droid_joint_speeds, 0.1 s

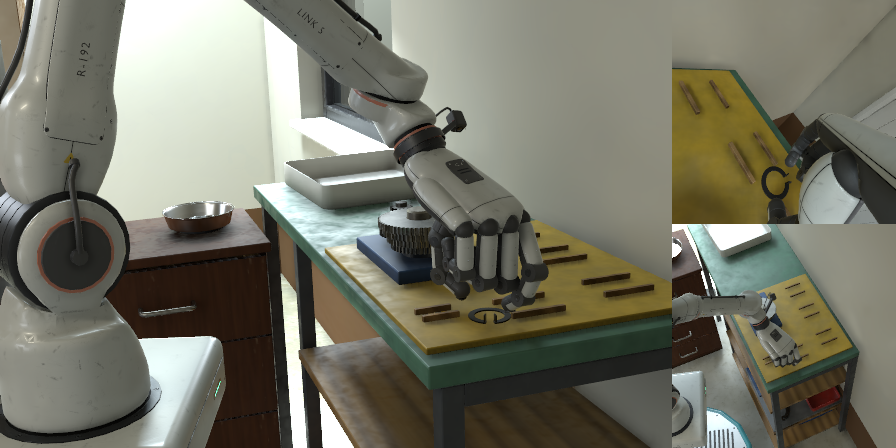R joints -37 8 122 -64 65 95, 511 173 27, 0 0 -100, 69 -73 0, 32, tips 22 29 160, 22 104 162, 9 62 105, -14 57 94, -30 56 85. Torso joints 408. Camera 376 -821 399, -4 97 -26, 100 3 -5

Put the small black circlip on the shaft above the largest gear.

[0.01, 0.12, -0.04, 0.01, -0.02, 0.12, 0.76, 0.000, 0.000, 0.000, 0.000, 0.000, 0.000, 0.000, 0.000, 0.000, 0.000, 0.000, 0.000, 0.000, 0.000, 0.000, 0.000]
